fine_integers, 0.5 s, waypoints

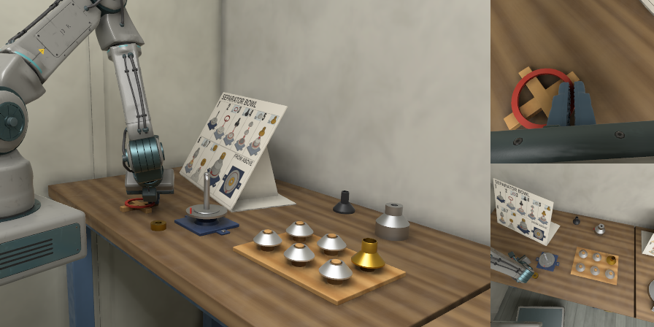R 492 70 825, 53 51 -67, 70 -71 2, 5. Base. Camera -319 -883 1201, 76 61 -22, 63 -77 3
49191,6992,82529,-24295,-10068,-10865,502,0,0,0

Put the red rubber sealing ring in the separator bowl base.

49329,2426,88816,-24869,-9246,-11073,0,10,0,1
